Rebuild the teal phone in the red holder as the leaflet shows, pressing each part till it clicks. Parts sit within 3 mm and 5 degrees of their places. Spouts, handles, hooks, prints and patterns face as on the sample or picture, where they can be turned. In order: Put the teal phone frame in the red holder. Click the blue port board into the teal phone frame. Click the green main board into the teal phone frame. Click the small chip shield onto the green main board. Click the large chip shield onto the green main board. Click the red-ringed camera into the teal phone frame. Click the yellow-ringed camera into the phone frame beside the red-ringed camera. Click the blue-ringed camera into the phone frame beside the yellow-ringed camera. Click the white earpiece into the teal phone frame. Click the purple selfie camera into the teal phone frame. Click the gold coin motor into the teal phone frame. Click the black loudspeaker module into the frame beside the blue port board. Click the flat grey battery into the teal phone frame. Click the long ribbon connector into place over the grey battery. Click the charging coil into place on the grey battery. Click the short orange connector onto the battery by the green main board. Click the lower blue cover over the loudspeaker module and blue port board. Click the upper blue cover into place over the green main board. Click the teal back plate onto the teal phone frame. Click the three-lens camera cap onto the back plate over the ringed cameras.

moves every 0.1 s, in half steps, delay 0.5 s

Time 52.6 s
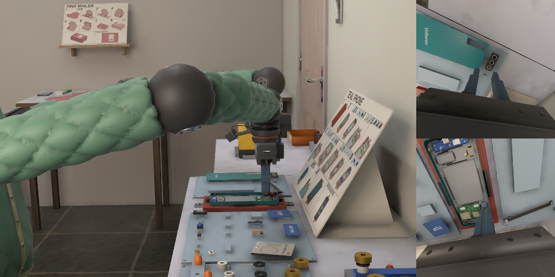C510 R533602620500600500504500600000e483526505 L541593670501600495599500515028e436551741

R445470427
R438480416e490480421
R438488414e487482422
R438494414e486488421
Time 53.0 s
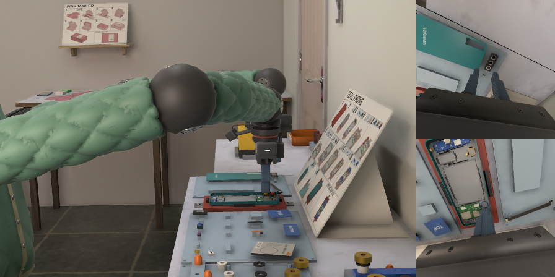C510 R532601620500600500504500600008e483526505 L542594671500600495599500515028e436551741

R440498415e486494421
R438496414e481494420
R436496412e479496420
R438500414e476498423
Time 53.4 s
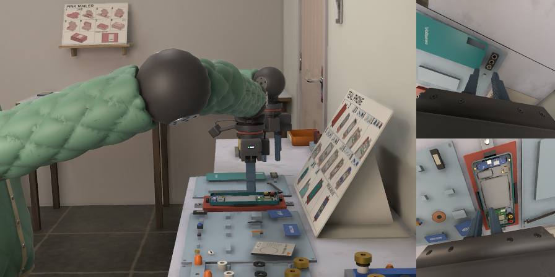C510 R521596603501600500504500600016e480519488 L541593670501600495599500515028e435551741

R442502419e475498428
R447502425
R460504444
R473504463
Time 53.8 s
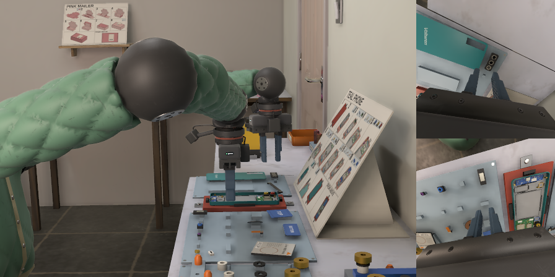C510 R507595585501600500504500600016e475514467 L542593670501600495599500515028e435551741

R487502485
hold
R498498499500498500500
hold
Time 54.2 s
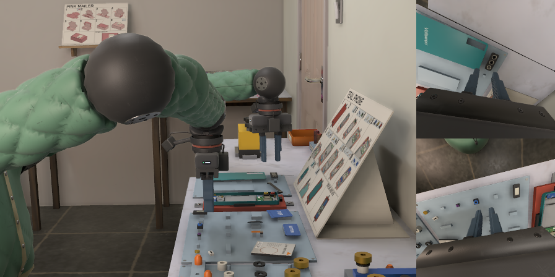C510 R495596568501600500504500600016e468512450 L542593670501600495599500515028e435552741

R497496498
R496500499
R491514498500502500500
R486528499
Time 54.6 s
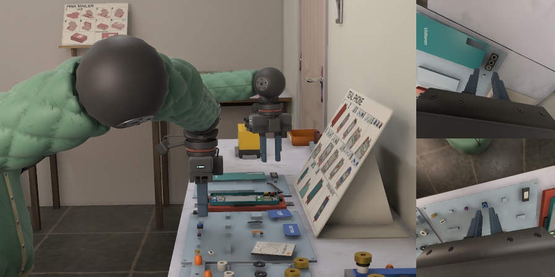C510 R493597565500600500504500600016e466513445 L542593671501600495599500515028e435552741

R488524499
R496514499
hold
R497500500
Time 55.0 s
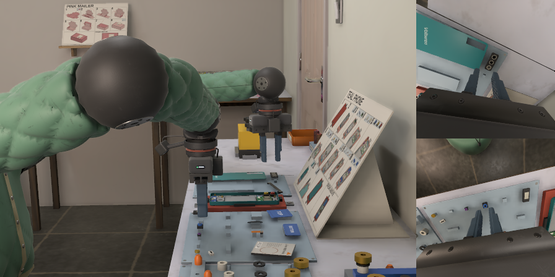C510 R493598565500600500504500600016e466513445 L542593670501600495599500515028e435552741

R497498500500500500493
hold
hold
hold
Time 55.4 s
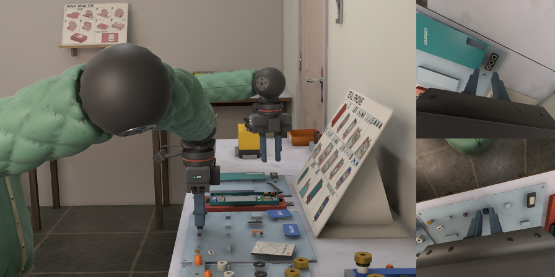C510 R491602565500600500504500600016e467516445 L542593670501600495599500515028e435552741

hold
R497498498
hold
hold
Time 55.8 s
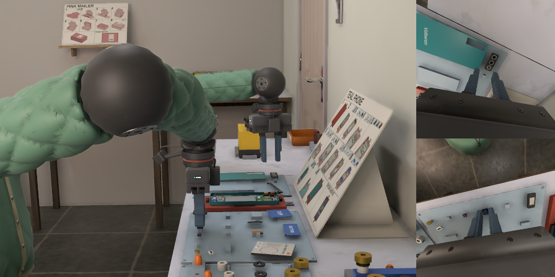C510 R491603566500600500504500600009e467516445 L542593670501600495599500515028e435552741

R498498499
R498496499
R498490499e503496510
R500484503
R514476524
R530474549
R544478570
R551484581e536510591
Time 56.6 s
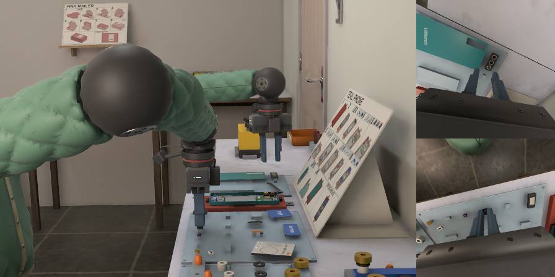C510 R491602565500600500504500600009e467516445 L542593670501600495599500515028e435552741

R554490583e533512594
R555492586e533520597
R554496583e530524595
R554496583
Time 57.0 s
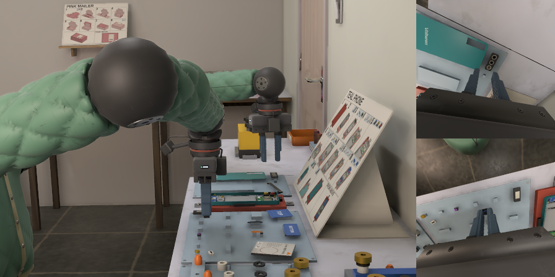C510 R496598573500600500504500600009e469514451 L542593670501600495599500515028e435551741

R553498582
R553498585
R551500581
R546502571e510526594
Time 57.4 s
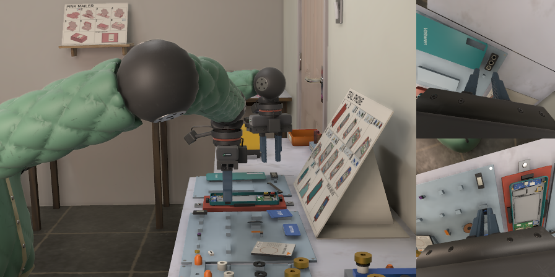C510 R509596592499600500504500600009e476515469 L542593670501600495599500515028e435552741

R534504554e507524576
R521502532
R509500512
hold
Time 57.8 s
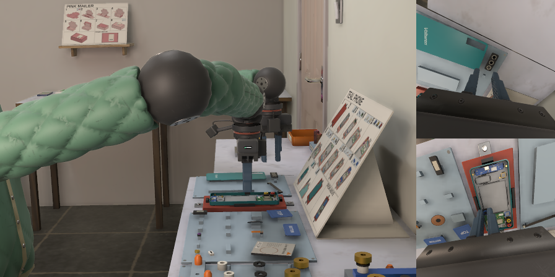C510 R522597610499600500504500600009e480520489 L542593670501600495599500515028e435551741

hold
R498496499
hold
hold
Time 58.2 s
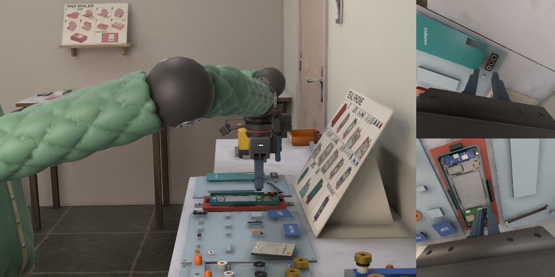C510 R529598620499600500504500600009e482523503 L542593670501600495599500515028e436551741

R498502499
R498506499
R497508498
R497508498
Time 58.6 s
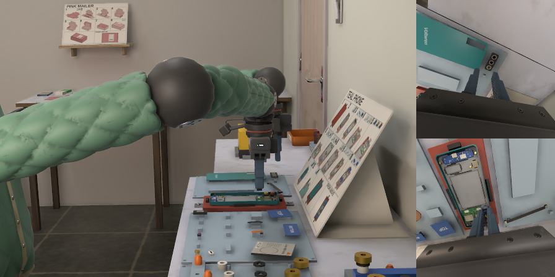C510 R529598621500600500504500600009e482523504 L542593670501600495599500515028e435551741

R498508499
R498508499
R497504498
R497500498500500500515
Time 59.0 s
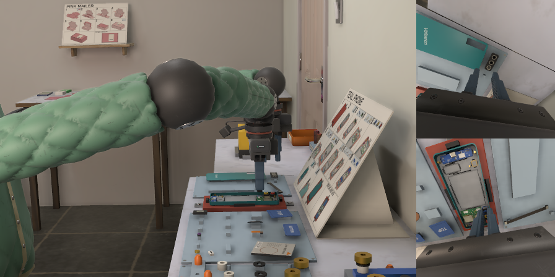C510 R529599621500600500504500600009e482524504 L542593670501600495599500515028e435551741

hold
hold
hold
hold
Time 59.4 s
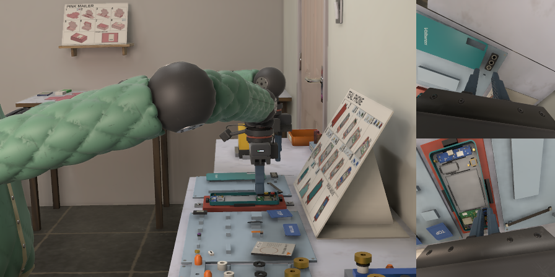C510 R529602621500600500504500600009e482525504 L542593670501600495599500515028e435551741

hold
R498492499
R498488499500500500476
hold
R497494498
hold
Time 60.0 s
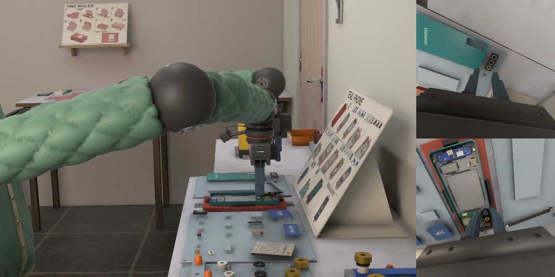C510 R529602621500600500504500600024e482525504 L542593670501600495599500515028e435551741

R498496499
hold
hold
hold
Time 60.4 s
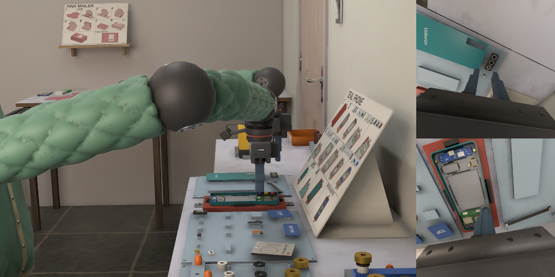C510 R529601621500600500504500600000e482525504 L542593670501600495599500515028e435551741

R497502498
R497508498
R498514499
R498520499
R498520499
hold
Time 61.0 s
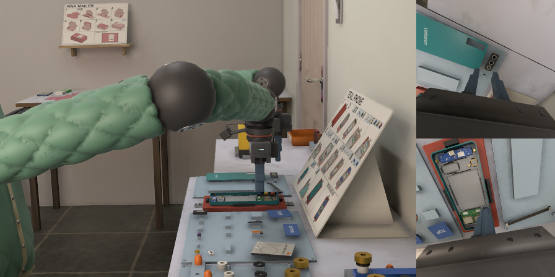C510 R529601621500600500504500600000e482525504 L542593670501600495599500515028e435551741

hold
hold
R498502499
R495486494500500500522
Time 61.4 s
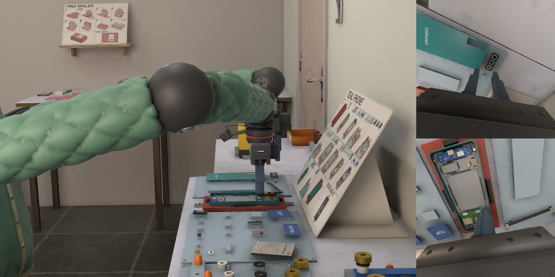C510 R529602620500600500504500600000e483526504 L541593670501600495599500515028e436551741

R486478466501496498500
R475474435501494498500
R466478410500492500500e495486422
R462486399500490500500e491486414
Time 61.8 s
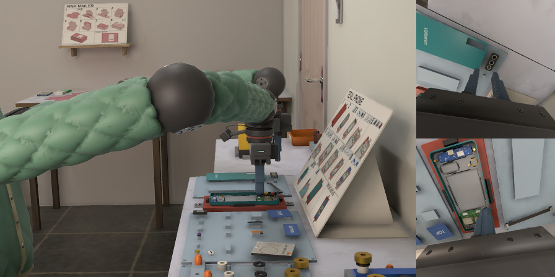C510 R529602620500600500504500600000e483526504 L542593670501600495599500515028e436551741

R463492398500490500500
R463494398499490502500
R463496398499492502500
R463496398500492500500e479500410
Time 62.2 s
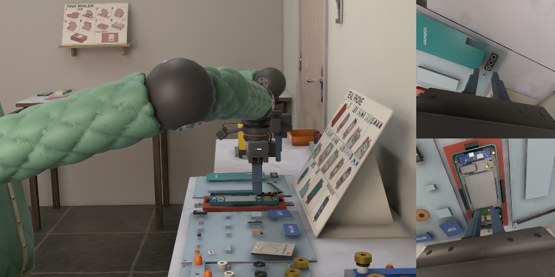C510 R526598611500600500501500600022e482523496 L542593670501600495599500515028e436551741

R462496396500490500500e474496413
R463498398499490502500
R463500398499490502500
R464498396499490502500
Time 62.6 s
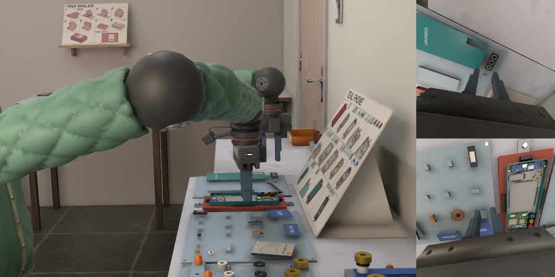C510 R517597589500600500493500600022e478519473 L542593670501600495599500515028e435552741

R463498398500490500500e460508415
R462502399500492500500e456506417
R463502400499492502500e454512419
R469506410499492502500e459518430
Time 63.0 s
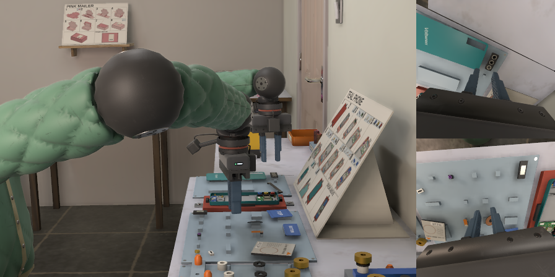C510 R509597567500600500486500599022e471517451 L541593670501600495599500515028e435552741

R476510436500494500500
R485510461500496500500
R492504481
hold
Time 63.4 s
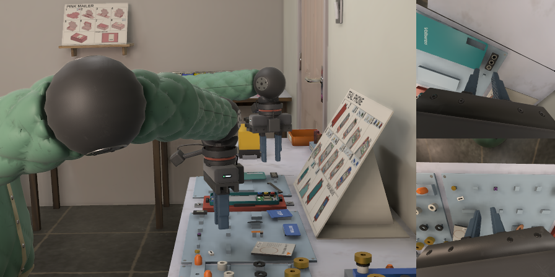C510 R501598544500600500480500598022e460518430 L542593670501600495599500515028e435551741

hold
hold
R497498498
hold
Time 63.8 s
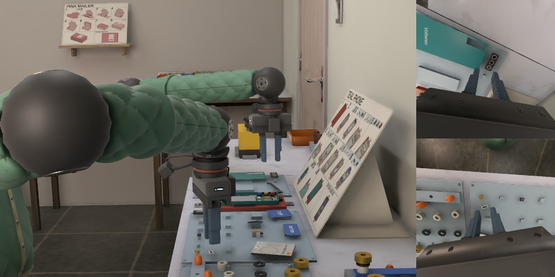C510 R497600532500600501475499597022e451521417 L542593670501600495599500515028e435552741

hold
hold
R491516498
R485532496
R488528496
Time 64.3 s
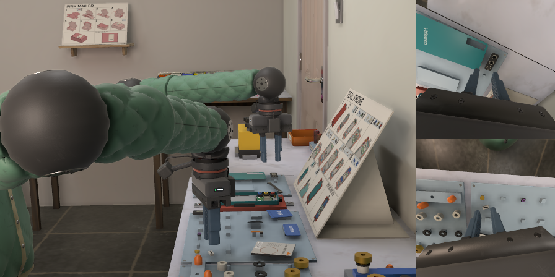C510 R497600532500600500475500597022e451521416 L542593670501600495599500515028e435552741

R494512498
R497504500
hold
hold
